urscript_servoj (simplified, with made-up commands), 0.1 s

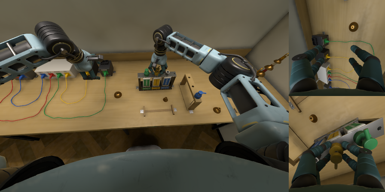R joints 80 22 -77 67 -103 94 161, 572 -120 157, 0 0 -100, 45 89 0, 23, tips 18 -20 131, 19 19 131, -19 20 131, -19 -20 131. L joints 93 61 -85 117 -106 82 -124, 513 223 250, 43 -1 -90, -90 1 -43, 66, tips 19 41 131, 19 -42 131, -19 -42 131, -19 41 131. Torso joints 733. Base. Camera 123 -4 599, 53 -4 -85, -7 -100 0
right: servoj([1.3906, 0.3788, -1.3438, 1.1765, -1.7906, 1.6489, 2.8120])
right: rq_move(203)
right: set_thumb([0.018, -0.020, 0.131])
right: set_index([0.019, 0.019, 0.131])
right: set_middle([-0.019, 0.020, 0.131])
right: set_ring([-0.019, -0.020, 0.131])
left: servoj([1.6308, 1.0642, -1.4797, 2.0504, -1.8414, 1.4302, -2.1595])
left: rq_move(104)
left: set_thumb([0.019, 0.041, 0.131])
left: set_index([0.019, -0.042, 0.131])
left: set_middle([-0.019, -0.042, 0.131])
left: set_ring([-0.019, 0.041, 0.131])
set_torso([0.733])
set_base([0.000, 0.000, 0.0000])

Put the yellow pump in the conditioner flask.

right: servoj([1.4001, 0.3883, -1.3598, 1.1842, -1.7685, 1.6370, 2.3783])
right: rq_move(186)
right: set_thumb([0.018, -0.022, 0.131])
right: set_index([0.019, 0.023, 0.131])
right: set_middle([-0.019, 0.022, 0.131])
right: set_ring([-0.019, -0.023, 0.131])
left: servoj([1.6314, 1.0663, -1.4793, 2.0541, -1.8415, 1.4308, -2.1580])
left: rq_move(105)
left: set_thumb([0.019, 0.042, 0.132])
left: set_middle([-0.019, -0.041, 0.131])
set_base([0.000, 0.000, 0.0002])
